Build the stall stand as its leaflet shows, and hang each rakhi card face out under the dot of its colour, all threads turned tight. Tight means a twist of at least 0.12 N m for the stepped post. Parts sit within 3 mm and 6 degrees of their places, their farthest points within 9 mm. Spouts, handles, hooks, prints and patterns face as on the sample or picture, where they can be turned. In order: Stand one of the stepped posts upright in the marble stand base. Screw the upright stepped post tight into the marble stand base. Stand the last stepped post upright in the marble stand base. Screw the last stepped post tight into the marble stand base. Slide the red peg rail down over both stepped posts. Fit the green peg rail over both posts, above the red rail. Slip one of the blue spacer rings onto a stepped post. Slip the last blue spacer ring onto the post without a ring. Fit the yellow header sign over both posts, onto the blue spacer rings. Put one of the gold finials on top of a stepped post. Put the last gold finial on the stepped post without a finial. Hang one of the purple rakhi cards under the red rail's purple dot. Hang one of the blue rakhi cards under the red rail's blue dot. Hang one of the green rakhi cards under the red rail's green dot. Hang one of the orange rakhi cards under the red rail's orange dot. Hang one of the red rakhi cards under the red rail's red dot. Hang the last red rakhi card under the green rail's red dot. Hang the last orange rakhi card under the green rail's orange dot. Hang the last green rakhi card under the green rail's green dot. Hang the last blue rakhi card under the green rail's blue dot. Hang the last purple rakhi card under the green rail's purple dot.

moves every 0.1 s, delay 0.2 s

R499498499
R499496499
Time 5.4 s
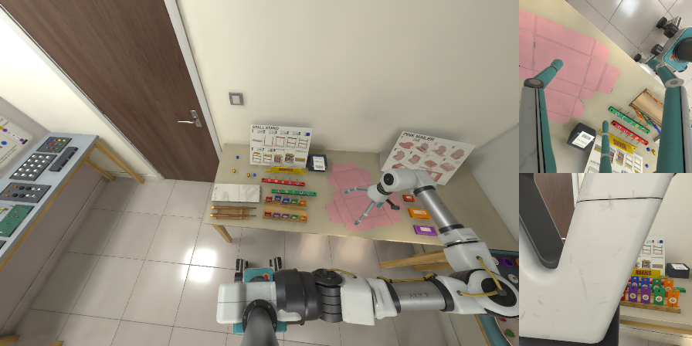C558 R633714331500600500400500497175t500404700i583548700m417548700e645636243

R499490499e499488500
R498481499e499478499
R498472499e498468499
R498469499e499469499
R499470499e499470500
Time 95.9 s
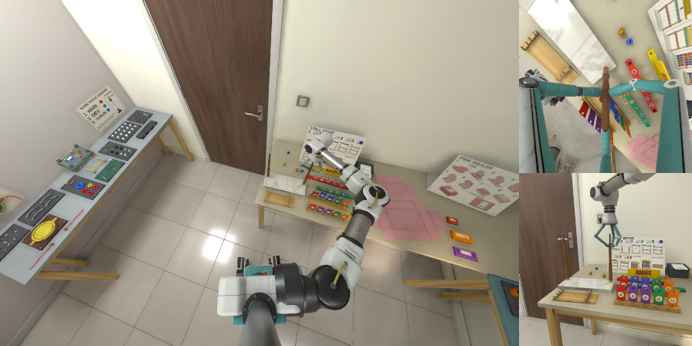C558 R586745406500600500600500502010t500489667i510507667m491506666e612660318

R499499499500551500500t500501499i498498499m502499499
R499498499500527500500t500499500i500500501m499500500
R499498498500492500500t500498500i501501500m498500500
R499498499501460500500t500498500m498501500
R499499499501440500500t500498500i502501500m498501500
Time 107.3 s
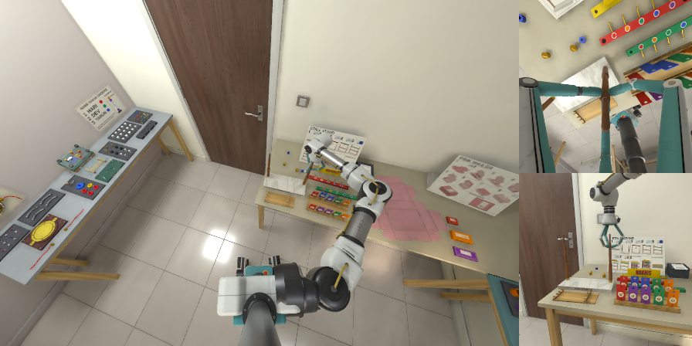C558 R586746406500600500520500402011t500488667i511506668m491506666e611653319

R499497499500571499500
R499497498500572499500i492496495
R499497498500572500500
R499497498500572500500
R499497498500572500500
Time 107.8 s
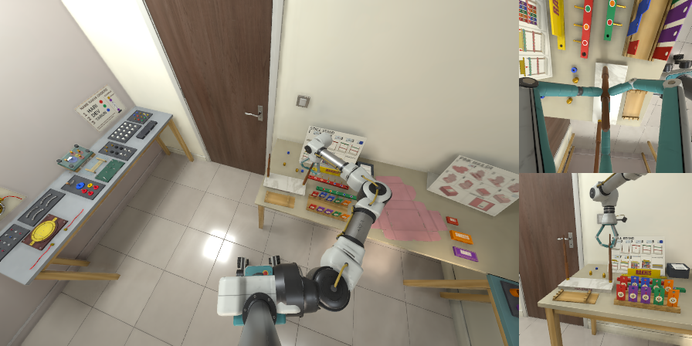C558 R586746406500600500430500429010t500488667i511505667m491506666e612655318

R499497498500572499500
R498497498500572499500
R498497498500572499500
R498497497501572500500
R498497497501572500500
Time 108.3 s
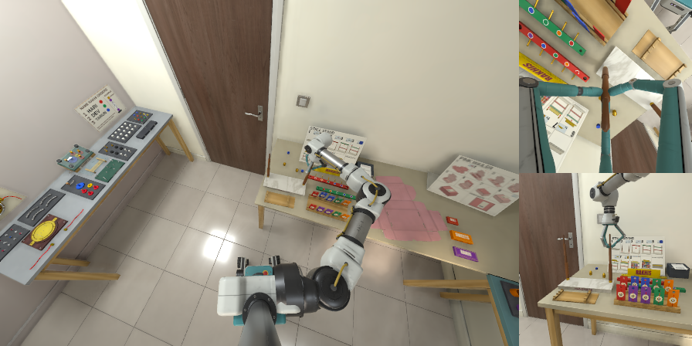C558 R586746406500600499403500524010t500488667i510506667m491506666e612656318

R498497497501572500500
R498497498500572500500
R498497498500572500500t500505497m506494496
R498497498500571500500
R498497498500571499500
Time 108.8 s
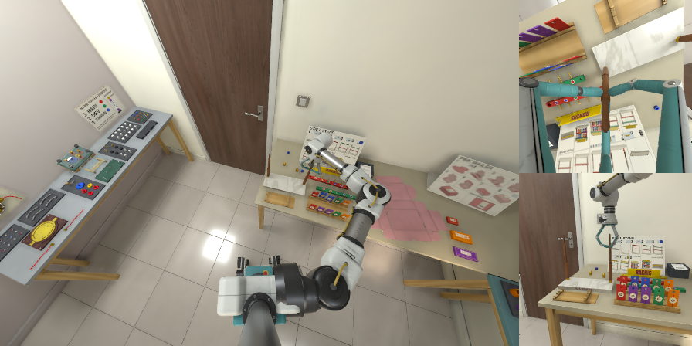C558 R586746406500600500470500595011t500489667i510506667m490506666e612658318

R498497498500572499500
R498497498500572499500
R498497498501572500500
R498498498501572500500
R498498498501572500500
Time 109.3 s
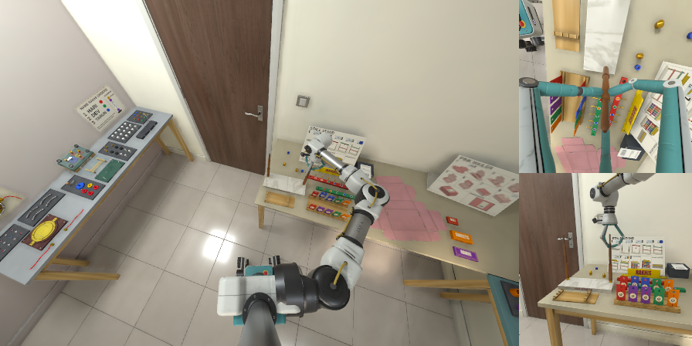C558 R586746406500600499566501575011t500489667i510506667m490506666e612660318

R498497498500572500500
R498497498500572500500
R498498498500571499500e494469507
R498497498500568499500t500504498i494496497m504496497
R498497499500552499500t500501499i498499499m501499499
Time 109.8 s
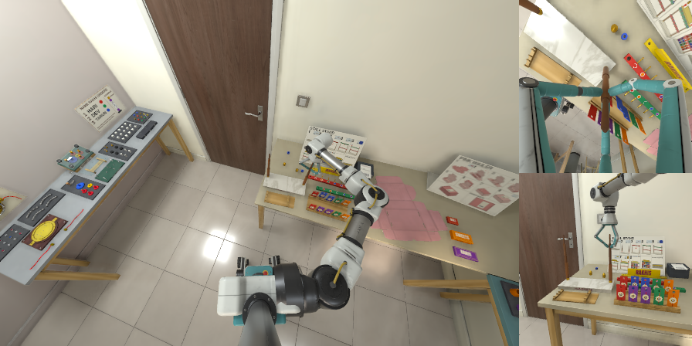C558 R585746406500600500596500473010t500489667i511506667m491506666e612660318

R499497499500529500500t500499500i499500500m499500500
R499497498500491500500t500498500i501501500m498501500
R499498498500460500500t500498500m498501500
R499498498500439500500t500497500i502501499m498501500
R499499499500431500500t500497500i502501499m497501500
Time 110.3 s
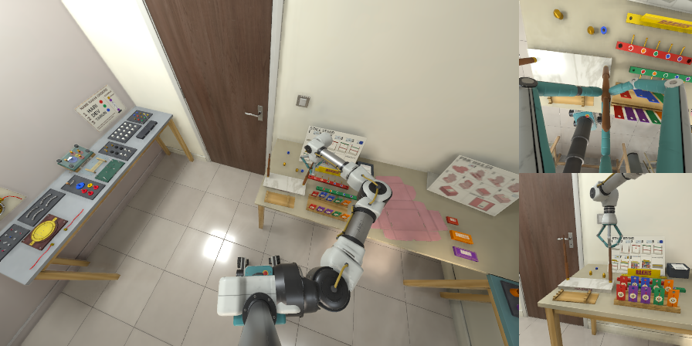C558 R585745406500600499582500443014t500487667i512507668m489507666e611653319

R499499499500429500500i502501499m498501500
R500499498500429500500i502501500
R499498499501428500500t500499500m499501501
R499499498500428500500
R499499498500428500500m499500501
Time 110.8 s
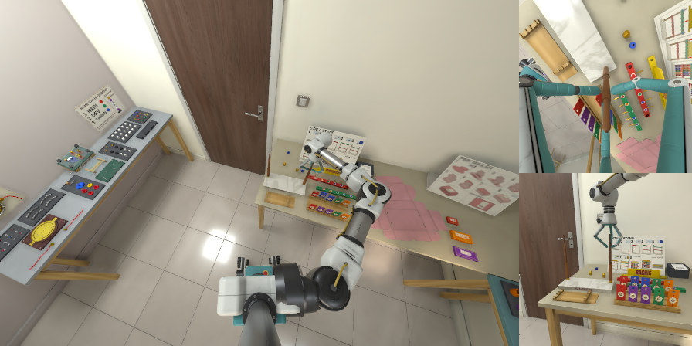C558 R586745406500600499594500535020t500484667i515508667m487508666e612656319

R499498499500429500500
R499498499500428500500
R499498499500428500500
R499499498500428500500
R499499499500428500500
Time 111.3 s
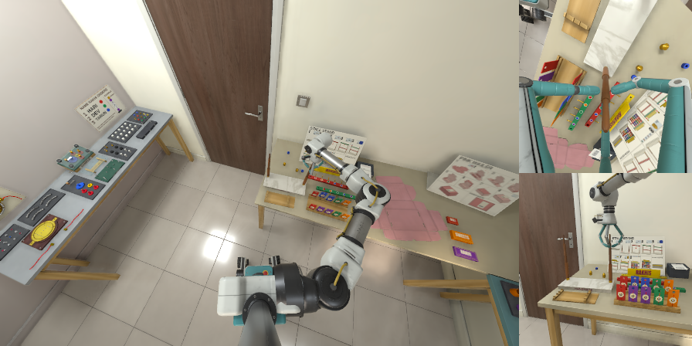C558 R586745406500600500508500600022t500483667i515509667m486508667e612658318

R499498499500428500500
R499498499500428500500
R499498499500429500500
R499499498500429500500e495472506
R499499498500428500500
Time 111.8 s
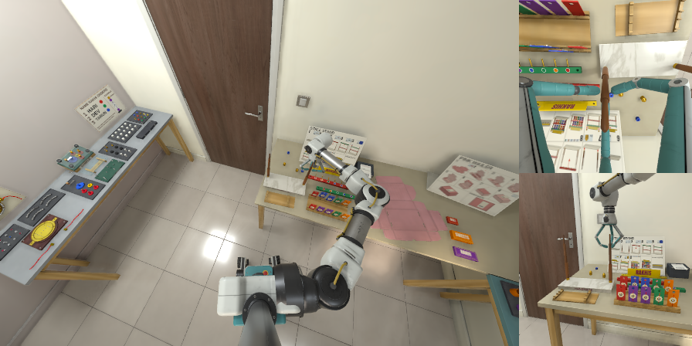C558 R586745406500600500425500566022t500483667i515509667m486508667e613660318

R500497499500428500500
R500498498500428500500
R500499499500428500500
R499499499500428500500
R499498498500428500500
